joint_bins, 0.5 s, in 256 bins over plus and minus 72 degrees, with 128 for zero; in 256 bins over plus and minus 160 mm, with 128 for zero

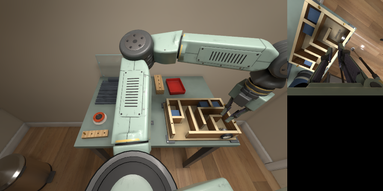R joints 8 111 78 112 66 92 -49, 385 -402 155, 0 -1 -100, -96 -29 0, 16. Torso joints 615. Base. Head -14 49. Camera 232 -18 542, 64 -16 -75, -24 -97 0

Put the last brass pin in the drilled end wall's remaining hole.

92 123 107 155 119 134 132 34 128 128 128 128 128 128
